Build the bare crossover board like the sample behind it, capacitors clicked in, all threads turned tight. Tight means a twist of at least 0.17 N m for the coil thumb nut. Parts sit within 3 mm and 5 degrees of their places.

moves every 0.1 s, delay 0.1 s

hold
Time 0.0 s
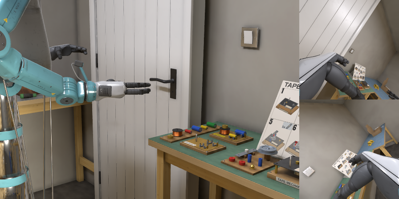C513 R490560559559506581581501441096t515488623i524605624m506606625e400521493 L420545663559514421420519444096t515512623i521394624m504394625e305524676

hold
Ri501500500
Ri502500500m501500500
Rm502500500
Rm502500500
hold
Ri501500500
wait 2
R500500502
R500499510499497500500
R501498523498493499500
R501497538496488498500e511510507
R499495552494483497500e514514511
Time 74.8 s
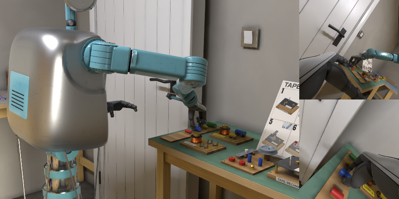C513 R557626659500600500578500562009t515529625i515562626m506543574e541550575 L473612674550514415414519453096t515512623i521394624m504394625e364584711

Rt501510497i501489497m500500497
Rt502513496i502488496
Rm500500497
R500494500t501513496i502488496m500500497
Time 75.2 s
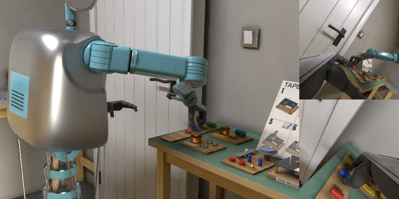C513 R557626659500600500578500562008t515529624i516561625m506544572e541550575 L474612674550514415414519453096t515512623i521394624m504394625e364584711

R500484500m500500497e502489498
R501475495t501512497m500500497e504482491
R502469486
R505474473m500500497
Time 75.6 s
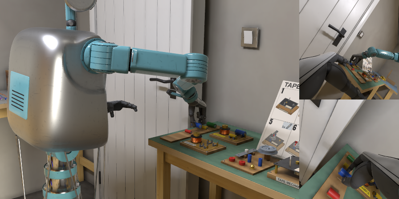C513 R557618657501600500578499562008t515529624i516561625m506544568e542545571 L473612674550514415414519453096t515512623i521394624m504394625e364584711

R508485459
R510495450t501513497m500500497
R511499447e494494449
R511500446m500501498e490494449
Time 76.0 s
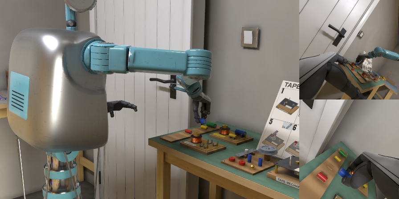C513 R560612639501600500578499562008t515529624i516561625m506544565e541541551 L474612674550514415414519453096t515512623i521394624m504394625e364584711

R510500446e486496450
R510501449
R509503453
R507507465
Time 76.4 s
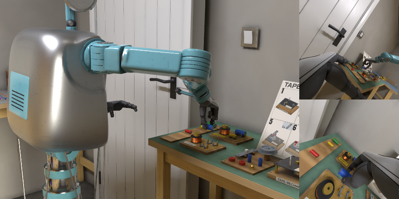C513 R565613615501600501578499562008t515530624i516561625m506545564e535541531 L473612674550514415414519453096t515512623i521394624m504394625e364584711

R504513481
R502513493
hold
R500502500
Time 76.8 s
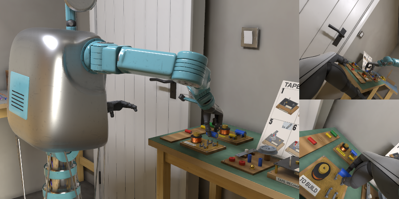C513 R566617609500600500578500562008t515530624i516561625m506545564e533542527 L474612674550514415414519453096t515512623i521394624m504394625e364584711

hold
R500500500
R500500500
R501504500499502499500
R501509500498503498500
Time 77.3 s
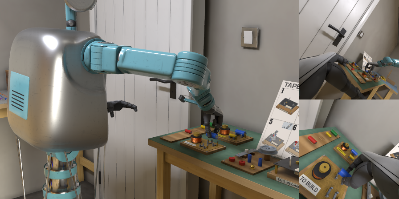C513 R566617609500600500578500562008t515530624i516561625m506545564e533542528 L473612674550514415414519453096t515512623i521394624m504394625e364584711

R501511501
R500511501
R500509500
R500507500
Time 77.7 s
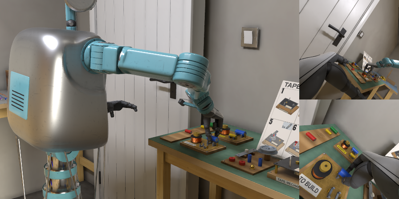C513 R567622610502600498580499560008t515530624i516561625m506545564e534544530 L474612674550514415414519453096t515512623i521394624m504394625e364584711

R500504500
hold
hold
R500500500499501500500t502518494i503484495
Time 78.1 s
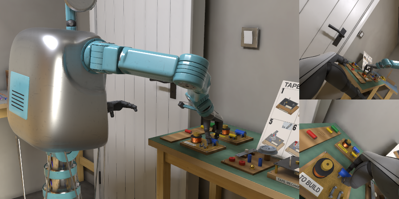C513 R567623610502600498580499560008t515530624i516561625m506545564e534544530 L473612674550514415414519453096t515512623i521394624m504394625e364584711

Rt504533486i506470486m500500501
Rt507546473i510457472
Rt507547472i510455470m500500499
R500502500m500500499
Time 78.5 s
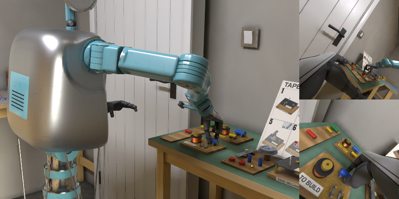C513 R567623610502600498580500560006t515532624i515561625m507545564e534544530 L473612674550514415414519453096t515512623i521394624m504394625e364584711

R501504500i511454469
R501507500
R501509500
R501511500
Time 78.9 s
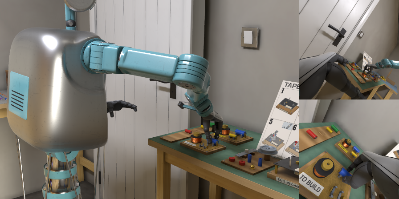C513 R566624610502600498580499560006t515532624i515561625m507545563e534545531 L473612674550514415414519453096t515512623i521394624m504394625e364584711

R501514500
R501515500
R501515499
hold
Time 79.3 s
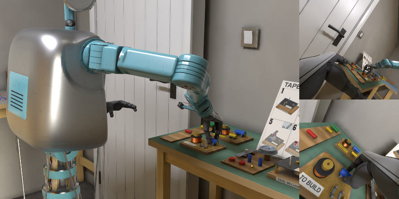C513 R567624610503600498580499560006t514532623i516561625m507545563e534545531 L473612674550514415414519453096t515512623i521394624m504394625e364584711

hold
R501511499
R501507500
R501503500e501497501
R501500500
hold
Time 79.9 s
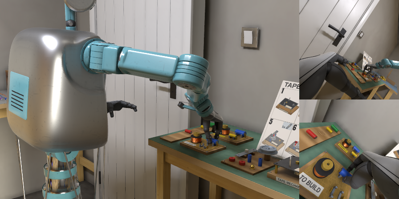C513 R567624610502600498580500560006t515532623i515561625m507545563e534544531 L473612674550514415414519453096t515512623i521394624m504394625e364584711

hold
R501500500t507544476i510456472m500500499
Rt505538481i508461478
R501500501t504532486i507466483m500501498
Rt503525491i505473489m500501498
R500499501t502518495i503480493m500501498
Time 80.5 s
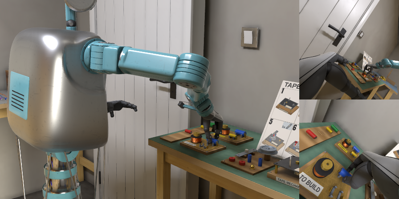C513 R567623609502600498580500560007t515531624i516561625m507545562e534544531 L473612674550514415414519453096t515512623i521394624m504394625e364584711

R500498500t501511497i502488496
R500498500t501509498i501490497m500500501
R500497500t501508498i501492498
Rt501506498i501493498m500499503
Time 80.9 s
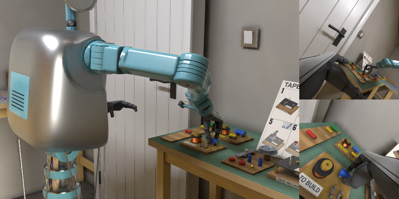C513 R567623610502600497580500560009t514529624i515561626m507546561e534544531 L474612674550514415414519453096t515512623i521394624m504394625e364584711

Rt501506499i501493498m500499503
Rt500505499i501494498m500499504
Rm500499504
Rt500504499i501495499
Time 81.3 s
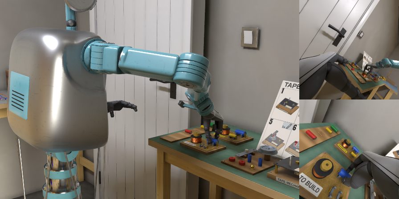C513 R567623610502600498580500560009t515529624i515561626m507544565e534543530 L474612674550514415414519453096t515512623i521394624m504394625e364584711

Rt500502500i500497500m500500501
Rt501500500i499500500m500500498
Rt500499500i500501500
Rt500498500i500502500
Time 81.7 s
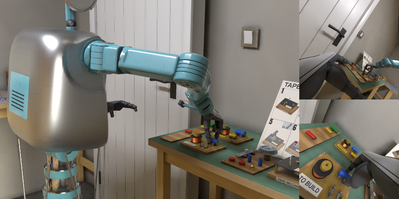C513 R567622610502600498580500560011t515528625i515563626m507544565e534543530 L473612674550514415414519453096t515512623i521394624m504394625e364584711

R500495500t500498500i500502500m500501499
R500486500t500497500i500503500
R500479507t500495499i500507499m500500502
R501478519500499500500t501497499m500501504
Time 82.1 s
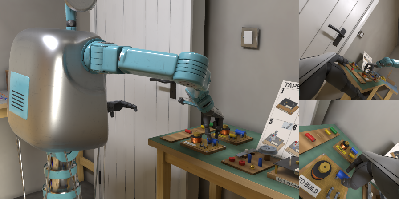C513 R567616612502600498580500560017t515524624i515568626m507544565e534542530 L473612674550514415414519453096t515512623i521394624m504394625e364584711

R502484534t501499500m500499507
R503493545501499501500i500501500m499500506e516496539
R503498552m499499505
R504499554m500500502
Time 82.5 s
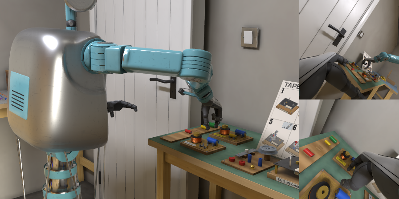C513 R568613628501600499580500561019t515524624i515570625m506544572e540540545 L474612674550514415414519453096t515512623i521394624m504394625e364584711

R503501553501499500500m500500502
R503500553
R503500551501499501500
R503500549m500500501e499502548
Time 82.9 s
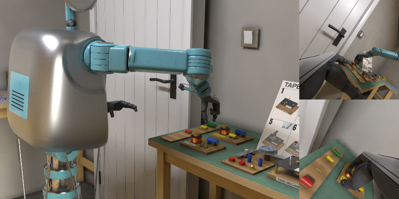C513 R569613651500600499579500562019t515524624i515570625m506544574e542542566 L474612674550514415414519453096t515512623i521394624m504394625e364584711

R502504539e497502540
R499508526
R498509512
R499505504
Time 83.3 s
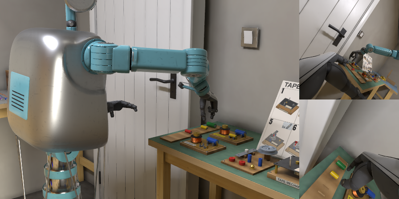C513 R569616663500600499579501562018t515524624i515570625m506544574e541544579 L473612674550514415414519453096t515512623i521394624m504394625e364584712

hold
hold
hold
R498508502t500503500i500497500
R495516504501499500500t500505500i500495500
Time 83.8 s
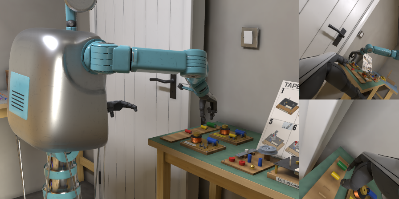C513 R569616663500600500579500562018t515524624i515570625m506544574e541545579 L473612674550514415414519453096t515512623i521394624m504394625e364584712

R494521505t500505500i500495500
R494519506t500502499i500497499
R496516505t500503499i500497499m500500498
R497511504t500501500i500499500m500499500
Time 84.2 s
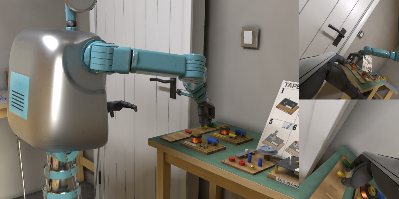C513 R567624665500600501578500562011t516529624i516565625m506544574e540550582 L474612674550514415414519453096t515512623i521394624m504394625e364584712

R498506502t500501500i500498500m500500499
Ri500499500m500500498
Rt500501500
Ri500499500m500500498
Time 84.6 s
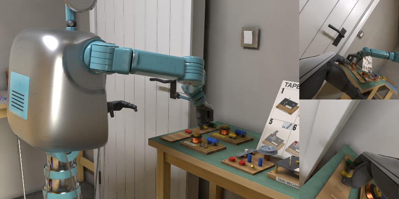C513 R566627666500600501578500562008t516531624i516563625m506544572e539551583 L473612674550514415414519453096t515512623i521394624m504394625e364584712

Ri499500500m500500502
Rm500500503
Rt499503500i500497500
hold
Rt499503500i500497500
Rt500503500i500501500
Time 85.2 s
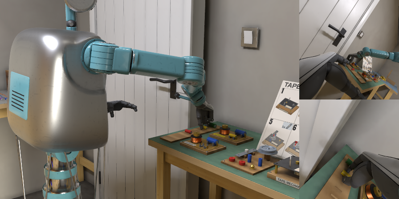C513 R566627666500600501578500562005t515533624i515561625m506544574e539551583 L473612674550514415414519453096t515512623i521394624m504394625e364584712

Rt500501500
Rt501502499i501496499m500500499
Rt501506498i501491498m500500497
Rt501510497i502489497
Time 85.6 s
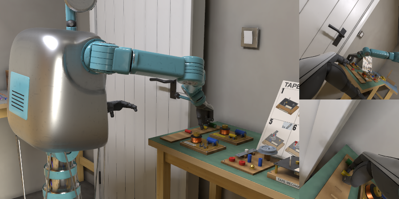C513 R566627666500600501578500562003t515534624i516561625m506544574e539551583 L473612674550514415414519453096t515512623i521394624m504394625e364584712

Rm500500497
R500494500t501510497m500500497
R500482500t501510497i501490497m500500497
R500472495m500500497e504481491
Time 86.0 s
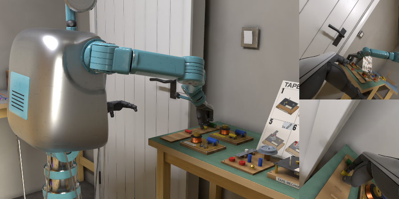C513 R566623666500600501578500562002t515535624i516559625m506544569e540549582 L474612674550514415414519453096t515512623i521394624m504394625e364584712

R498467485m500500497
R495473469
R493486454m500500497
R492496445
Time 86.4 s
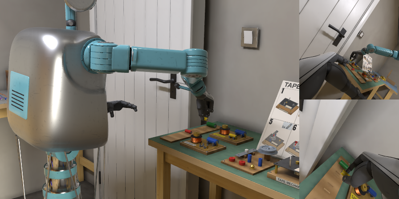C513 R565613657500600501578499563002t515535624i516559625m507544566e542542568 L473612674550514415414519453096t515512623i521394624m504394625e364584711

R492499442m500500497
R491500441e493495444
R491501441e488495444
R491501441e483497444
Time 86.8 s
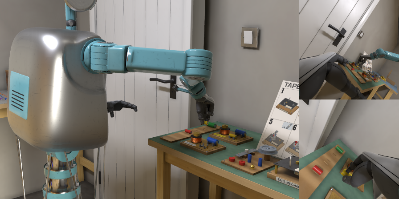C513 R561613629501600501578499562002t515535624i516559625m507544563e540541544 L473612674550514415414519453096t515512623i521394624m504394625e364584711

R491500441
R492502445
R493506452
R495512466
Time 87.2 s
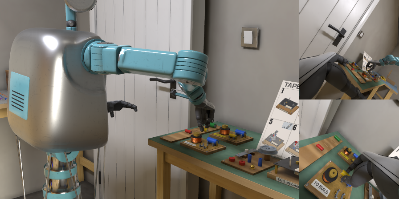C513 R558613608500600501578499562002t515535624i516559625m507544563e529541521 L473612674550514415414519453096t515512623i521394624m504394625e364584712

R497517484
R499516496
hold
R500502500
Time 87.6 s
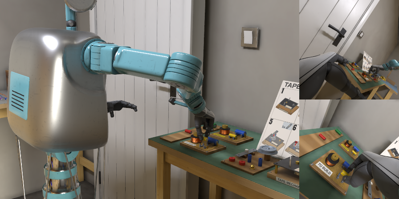C513 R556619602500600501578500562002t515535624i516559625m507544563e527542519 L474612674550514415414519453096t515512623i521394624m504394625e364584712

hold
hold
R501506500499501500500
R502512500
